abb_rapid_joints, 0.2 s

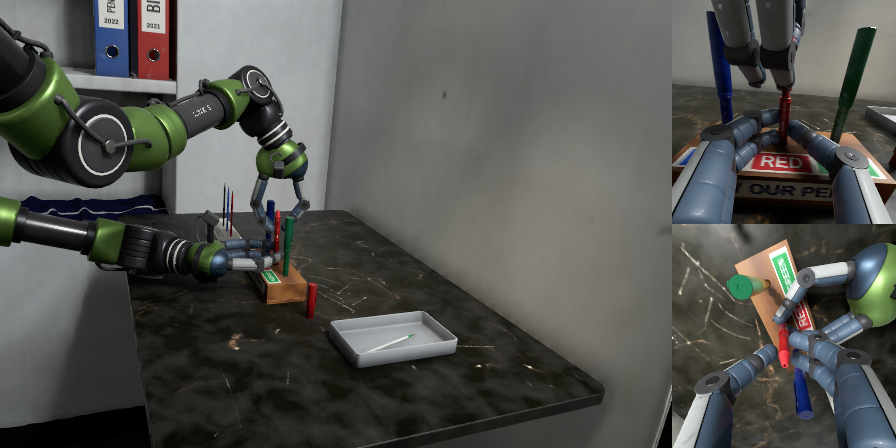R joints -47 40 65 -34 -82 -123, 568 209 871, 0 0 -100, -98 21 0, 11, tips 0 -15 146, 12 14 147, -12 14 147. L joints 6 -16 91 106 -43 -23, 560 197 814, 100 9 0, 9 -100 -1, 4, tips 0 10 145, 12 -11 147, -12 -10 146. Torso joints 570. Base. Camera 347 -709 1161, 33 90 -29, 95 -31 9
T_ROB_R: MoveAbsJ [-46.7,39.6,64.6,-33.7,-82.1,-123.2], vmax, fine, tool0;
T_ROB_R: g_MoveTo 11.3;
T_ROB_R: Set_thumb [0.0,-14.7,145.6];
T_ROB_R: Set_index [11.5,13.5,146.6];
T_ROB_R: Set_middle [-11.5,13.9,147.0];
T_ROB_L: MoveAbsJ [6.1,-16.1,90.8,106.5,-43.3,-23.0], vmax, fine, tool0;
T_ROB_L: g_MoveTo 3.9;
T_ROB_L: Set_thumb [0.0,10.3,144.8];
T_ROB_L: Set_index [11.5,-11.2,146.5];
T_ROB_L: Set_middle [-11.5,-10.3,145.7];
Set_torso [570.3];
Set_base [0.0,0.0,0.0];

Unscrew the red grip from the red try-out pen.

T_ROB_R: MoveAbsJ [-45.0,38.8,66.2,-32.9,-81.7,-124.9], vmax, fine, tool0;
T_ROB_R: g_MoveTo 10.3;
T_ROB_R: Set_thumb [0.0,-14.1,145.5];
T_ROB_R: Set_index [11.5,13.4,146.7];
T_ROB_R: Set_middle [-11.5,13.6,146.9];
T_ROB_L: MoveAbsJ [6.3,-16.0,89.9,107.5,-43.8,-23.7], vmax, fine, tool0;
T_ROB_L: g_MoveTo 0.0;
T_ROB_L: Set_thumb [0.0,-3.2,139.1];
T_ROB_L: Set_index [11.5,-0.1,142.1];
T_ROB_L: Set_middle [-11.5,3.6,139.2];
Set_base [0.0,-0.1,0.0];
